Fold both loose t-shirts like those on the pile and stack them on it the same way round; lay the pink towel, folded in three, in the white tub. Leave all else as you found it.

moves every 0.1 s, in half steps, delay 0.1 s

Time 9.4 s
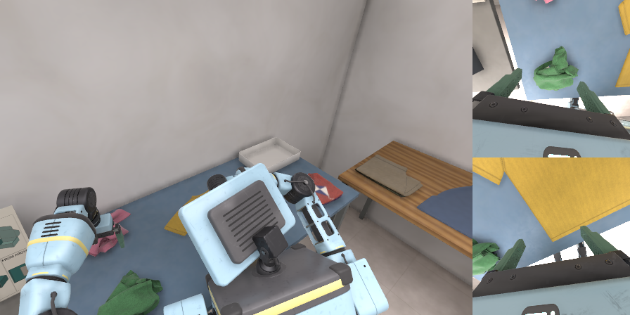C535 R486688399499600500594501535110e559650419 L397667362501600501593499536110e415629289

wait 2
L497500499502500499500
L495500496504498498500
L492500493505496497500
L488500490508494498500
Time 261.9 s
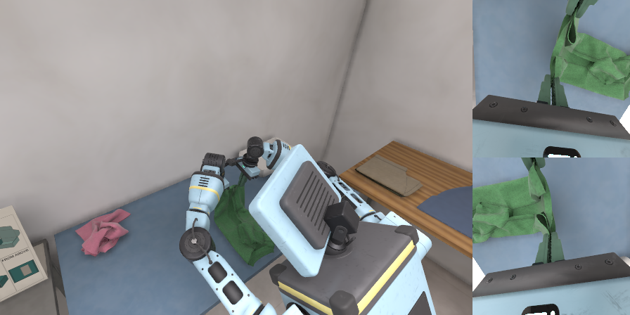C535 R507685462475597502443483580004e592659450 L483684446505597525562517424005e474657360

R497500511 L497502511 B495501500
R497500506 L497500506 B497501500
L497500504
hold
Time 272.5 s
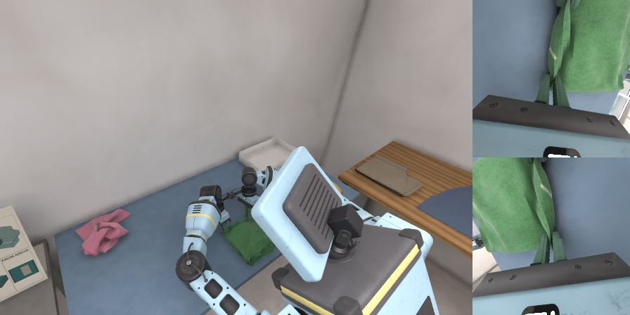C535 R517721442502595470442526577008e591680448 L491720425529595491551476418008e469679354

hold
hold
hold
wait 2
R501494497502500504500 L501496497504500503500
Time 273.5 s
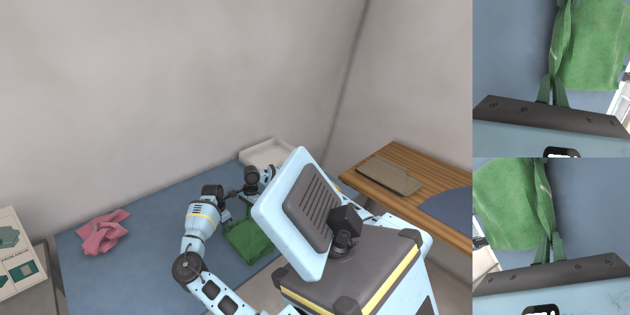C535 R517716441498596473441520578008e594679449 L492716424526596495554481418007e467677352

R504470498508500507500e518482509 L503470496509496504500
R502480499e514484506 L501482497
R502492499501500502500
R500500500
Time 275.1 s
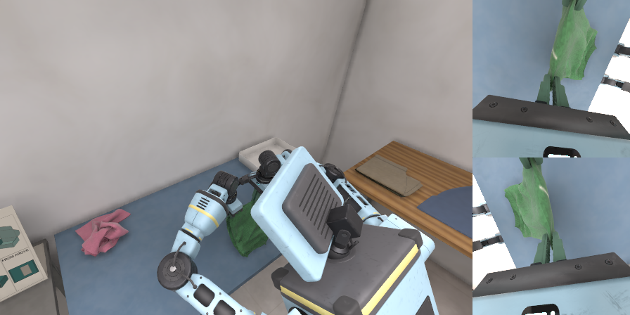C535 R522686436478598497441489580007e603663453 L497686418508598520562511423007e461662343

R497436504519504515500e510460497 L499434503518496513500e502462490
R496440502519504515500e507468496 L497440504516496514500e503466492
R496436505518506513500e506464495 L496438505518496513500e505462493
R495436507518506513500e505464493 L497438506518496513500
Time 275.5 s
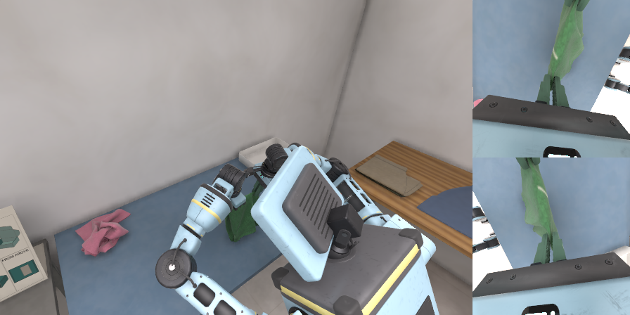C535 R521672437468594511446472579007e605655453 L496672419498594533563527427007e461655341

R493436508518504513500e504462491 L495434507519496515500
R492434511519504515500 L494434510519496515500
R491434514519504515500 L492434511518496513500
R489434514518504513500 L489434514518494513500
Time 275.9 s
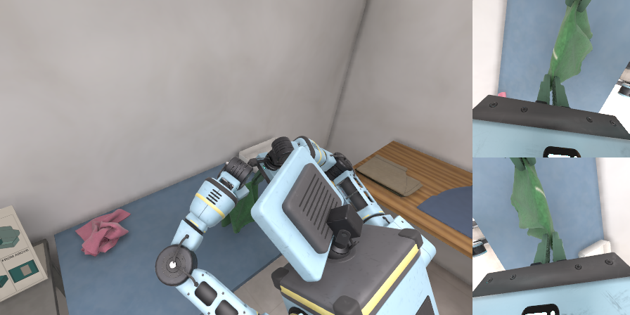C535 R520658439459588525452456576007e605647451 L495658420487588546561543434007e463647339

R486434516518504513500 L486434516519494515500
R486438516516504514500 L486436516518496513500
R492460511512504510500 L492460511511498508500
L497486504
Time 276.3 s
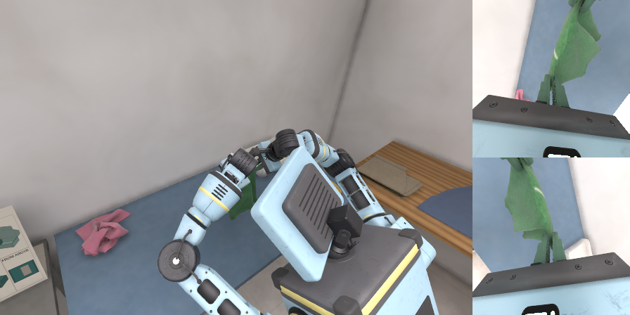C535 R517644442452580536459443571007e605641448 L492644423477580556559557442007e465641339

hold
hold
R500500500
hold
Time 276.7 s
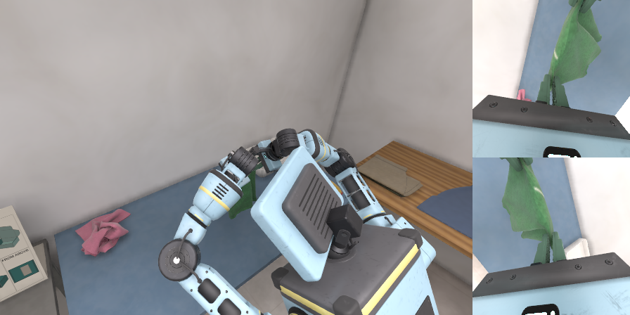C535 R517644442452579538460442571007e605640448 L492644424477580556558557443007e466640339

hold
hold
hold
hold
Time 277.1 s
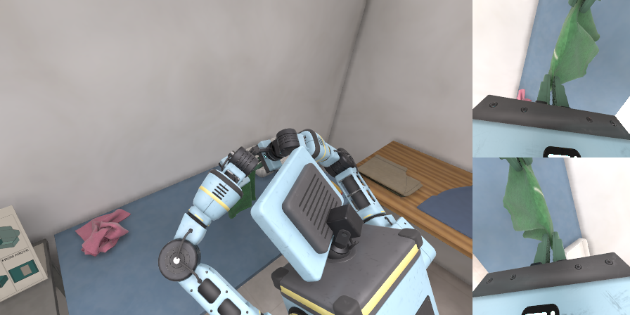C535 R517644442452579538460442571007e605640448 L492644424477580556558557443007e466640339

hold
hold
hold
hold
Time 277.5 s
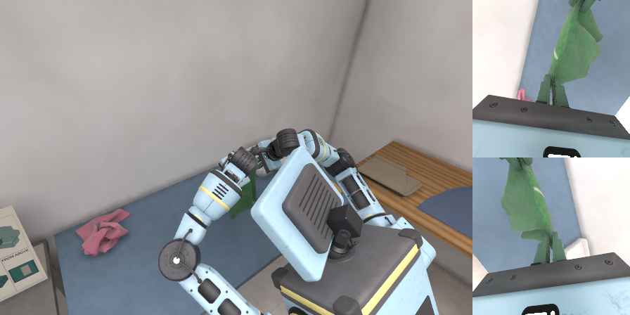C535 R517644442452579538460442571007e605640448 L492644424477580556558557443007e466640339

hold
hold
hold
hold
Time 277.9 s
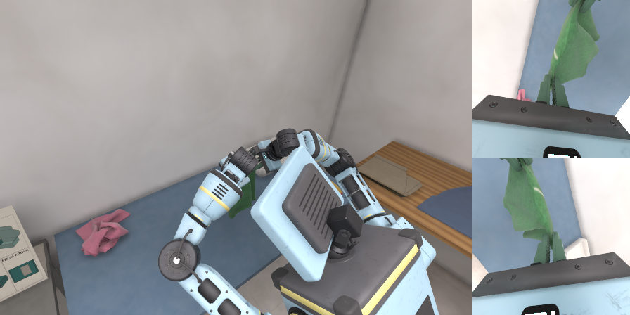C535 R517644442452579538460442571007e605640448 L492644424477580556558557443007e466640339

hold
hold
hold
hold
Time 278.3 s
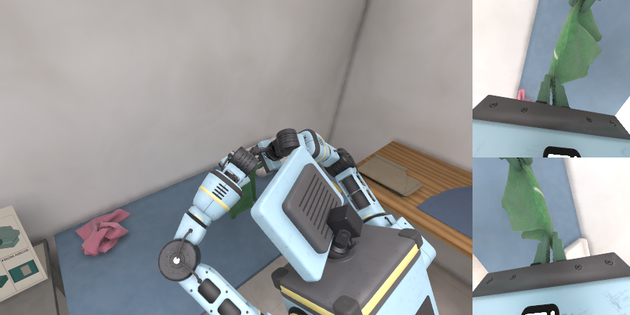C535 R517644442452579538460442571007e605640448 L492644424477580556558557443007e466640339

hold
hold
hold
hold
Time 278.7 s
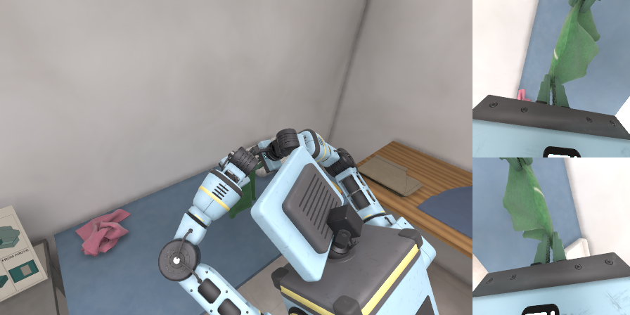C535 R517644442452579538460442571007e605640448 L492644424477580556558557443007e466640339

hold
hold
hold
hold
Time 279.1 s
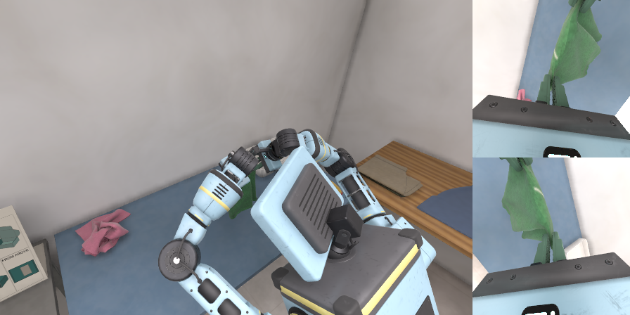C535 R517644442452579538460442571007e605640448 L492644424477580556558557443007e466640339

hold
hold
hold
hold
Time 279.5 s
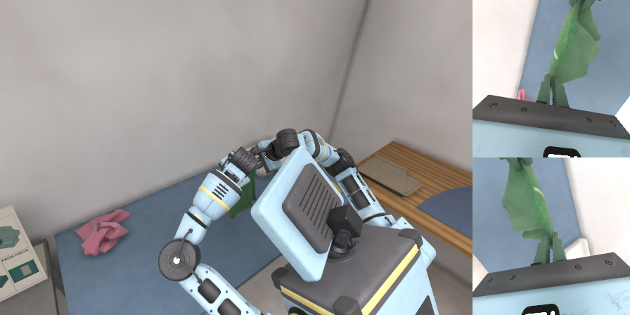C535 R517644442452579538460442571007e605640448 L492644424477580556558557443007e466640339

hold
hold
hold
hold
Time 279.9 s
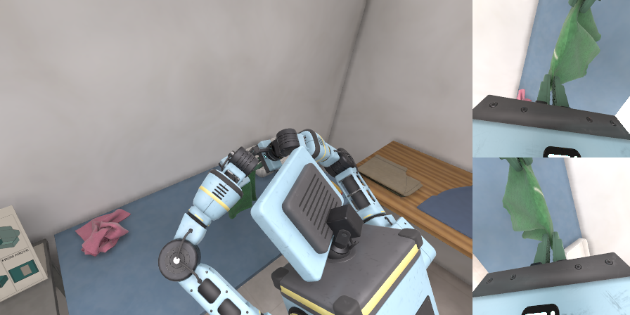C535 R517644442452579538460442571007e605640448 L492644424477580556558557443007e466640339

hold
hold
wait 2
B500497499
B499494498
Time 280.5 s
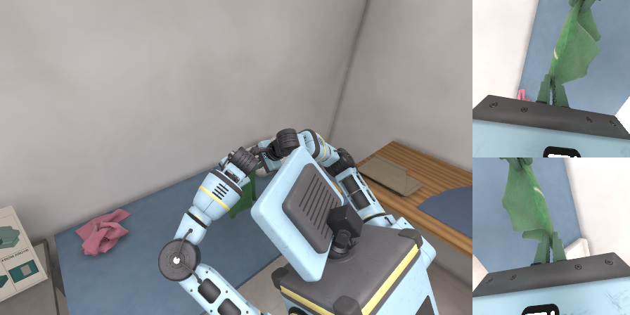C535 R517644442452579538460442571007e605640448 L492644424477580556558557443007e466640339

B498490497
B498486496
B498483495
B497480494
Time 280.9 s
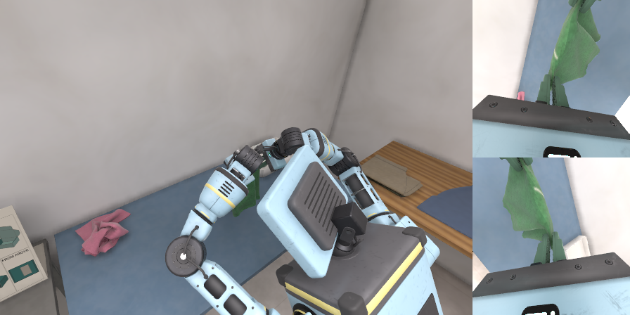C535 R522644445452579538461442571007e609640450 L498644427477580556558557442007e469640342

B496477494
B496475493
B496472492
B495470491
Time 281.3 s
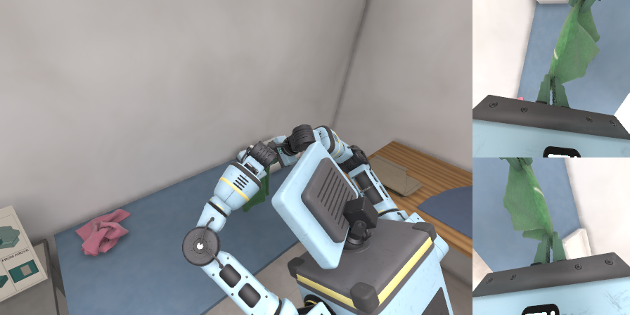C535 R534644452453579539462442572007e620640454 L509644434478580557557557441007e478640349

B495468490
B495466490
B495464489
B494462489
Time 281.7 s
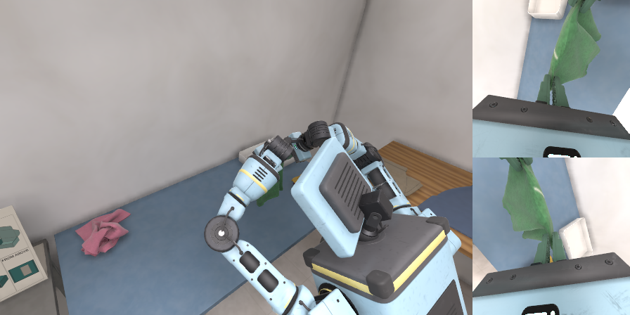C535 R551644460454579540464442573007e636640460 L525644443480580557555557439007e491640359

B494461489
B494461489
B494461488
B494461488
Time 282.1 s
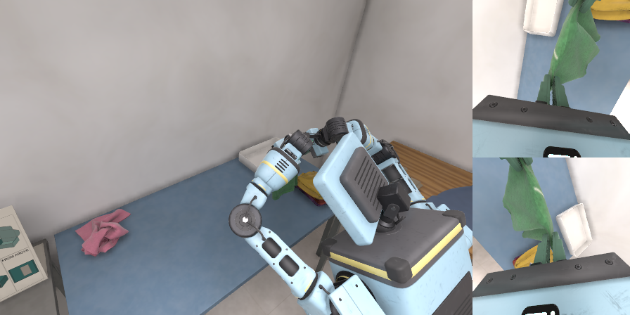C535 R571644470456579542467442574007e656640466 L544644454482580558553557437007e508640371

B494461489
B494462489
B494463489
B494465489
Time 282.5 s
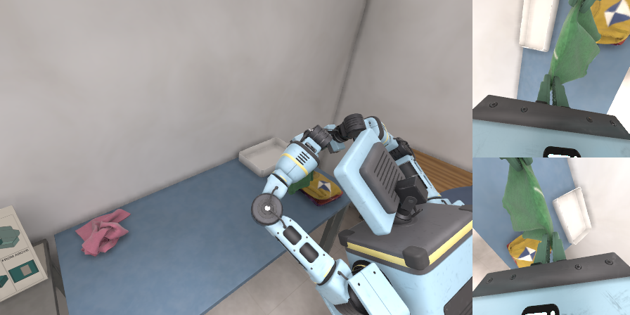C535 R591644479457579543469442575007e676640472 L564644463484580558551557436007e525640382

B494466490
B495467490
B495469491
B496472492
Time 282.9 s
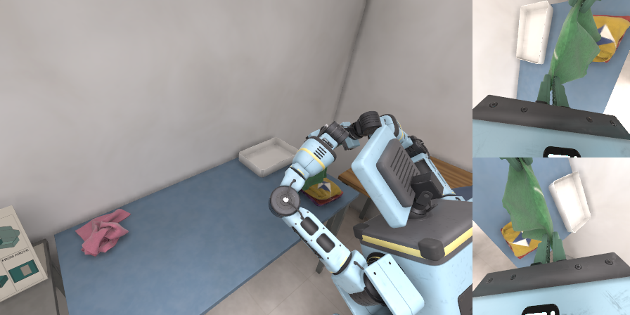C535 R609644486458579545472442576007e694640477 L582644471486580559548557434007e540640391

B496475493
B497478493
B497481494
B497483495
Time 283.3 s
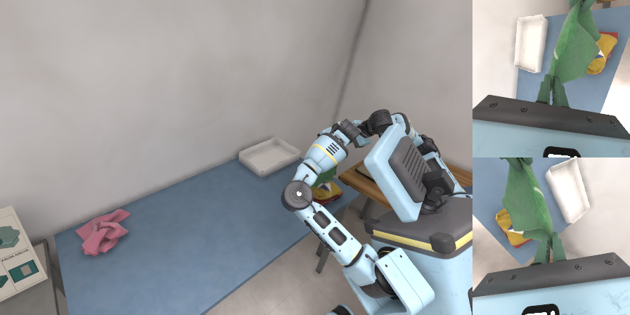C535 R622644491459579546473442577007e708640480 L594644477487580559547557433007e552640398

B498487496
B499490497
B499494498
B499497500
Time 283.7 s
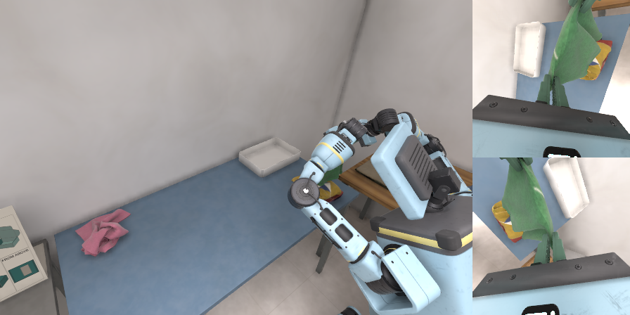C535 R629644493460579546474442577007e715640481 L601644479488580559546557433007e558640401

hold
hold
hold
hold
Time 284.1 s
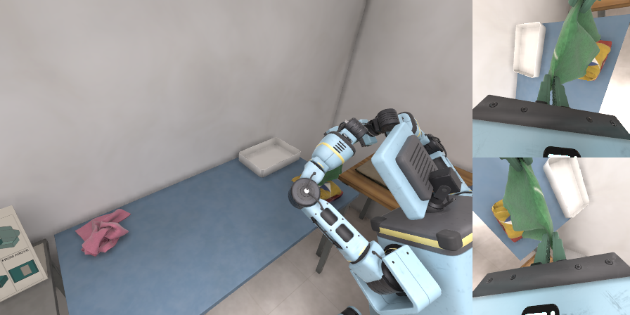C535 R629644493460579546474442577007e716640481 L601644479488580559546557433007e559640402

hold
hold
hold
hold
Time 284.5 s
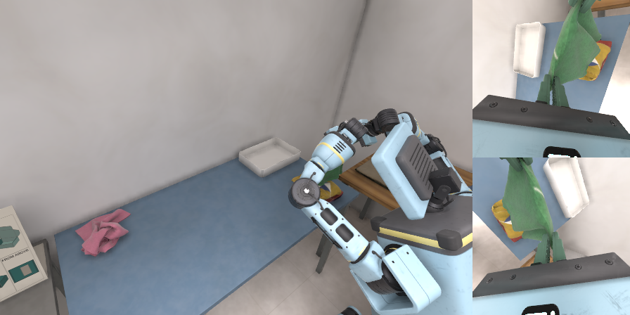C535 R629644493460579546474442577007e716640481 L601644479488580559546557433007e559640402

hold
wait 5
R480500535 L481500533501498502500
R459500569503498501500 L460500566503498501500
R450504582 L453504579503498501500
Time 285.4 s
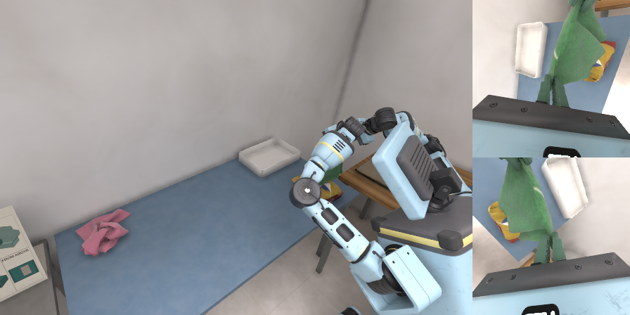C535 R626644498460579546474442577007e715640481 L599644483487579560547558433007e559640402

R455504578504498503500 L455504573504496503500
R458500571 L461500568504496503500
R463500567504498503500 L465500563504496503500
R464502561504498503500 L465502559504496503500e525496518
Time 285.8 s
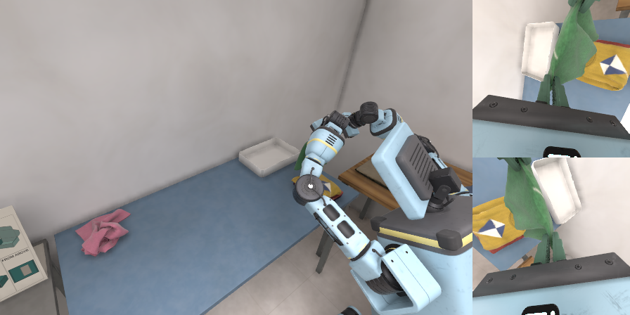C535 R616644514459578547473441576007e706641480 L589644499485578560548559435007e564642408

R465504559504498503500 L467504553504496503500
R469502552504498503500 L471502549505498502500
R472502546505498502500 L474502545505498502500
R475502542506498503500 L476504540504496503500
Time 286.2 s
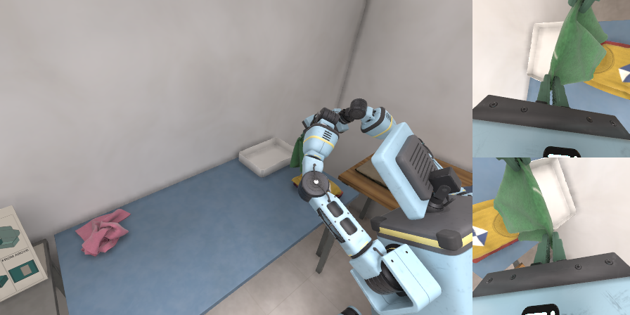C535 R609645526457577547473439574007e697642477 L583645510483577562549561437007e570641412

R478504536504498503500 L479504533504496503500
R483506532504498503500 L482506530504496503500
R483506527504498503500 L483506524504496503500
R487506523504498503500 L488506520504496503500
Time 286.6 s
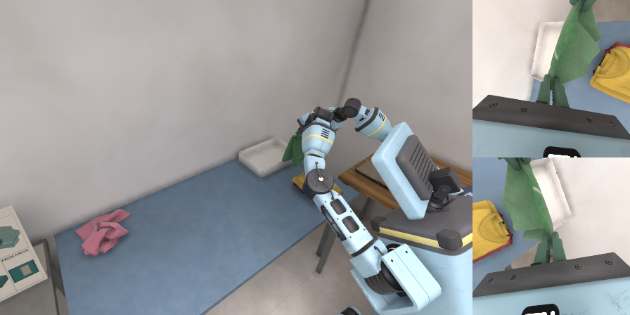C535 R605646533455575549472436572007e690641473 L578646517480575563549563440007e575642416

R490506516504498503500 L492506515504496503500
R494508510503498501500 L495508512504498503500
R495510507503498501500 L499512507504498503500
R499520503504500503500 L500522500503498501500
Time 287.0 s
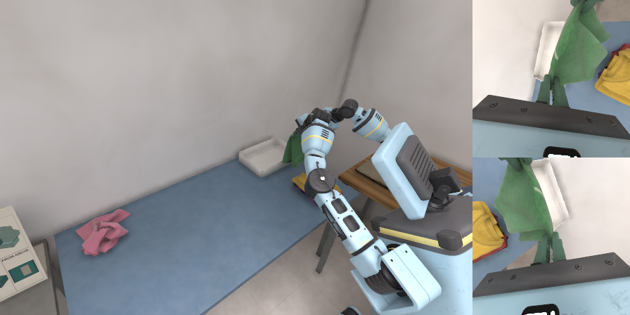C535 R603648536453574549472435571007e686642471 L577648520477573564550565443007e577643417

R504532498e534522530 L503530496503498501500
R505538493503500501500e538524530 L505536493
R505536488e533524525 L508536489503500501500
R510524484501500502500 L509526482
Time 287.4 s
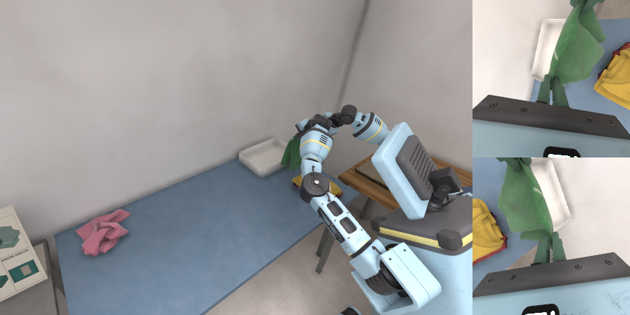C535 R604655536452572551472433569007e692646476 L577655519476572565550567445006e573647416

R514514479501500502500 L513516477e476502483
R519508472 L518506470e476496481
R523508466503500501500 L522506464501500502500
R524506463 L524508463
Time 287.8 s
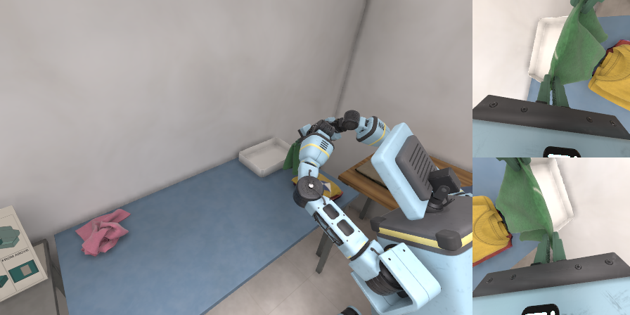C535 R607658530452571551473432568007e700650481 L581658514475571566549568445006e567648413

R523508461 L524510463500500500500
R523510461 L523510461
R523512461500500500500 L524512460502500499500
R524514460501500502500e537506510 L524514460
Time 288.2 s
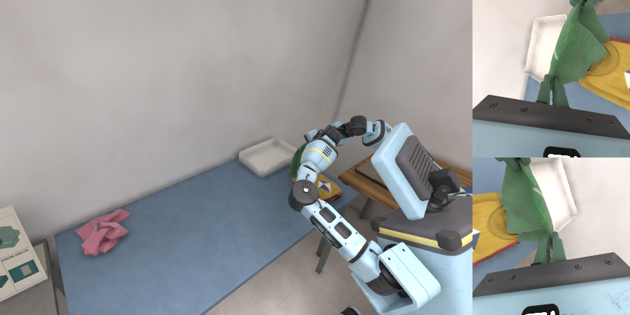C535 R612660522451570552473431568007e708652484 L586660506475570567549568446006e562650409

R526516459e536502508 L526516459501500502500
R527518461 L526518459
R524522460500502500500 L525522458
R524524458503502501500 L525524458500500500500
